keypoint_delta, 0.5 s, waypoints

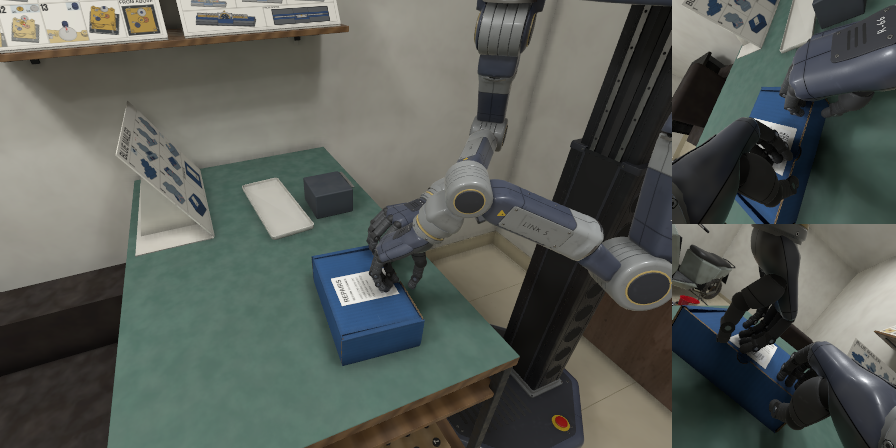R 97 516 622, -46 86 -22, -77 -51 -38, 26, tips 15 26 124, 21 67 125, 4 67 125, -12 68 122, -28 70 109. L 113 503 530, 9 99 -11, 91 -13 -40, 22, tips 15 -26 124, 22 -60 124, 4 -66 124, -13 -68 121, -28 -70 109. Base. Camera 1387, -1 57 82, 100 2 0

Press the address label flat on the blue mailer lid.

R482442521530519516476487490t500483500i500517500m500519500r500517500l501515500 L511451460524503497446501520t500517500i499474501m500480501r500482500l501485500 B501500500
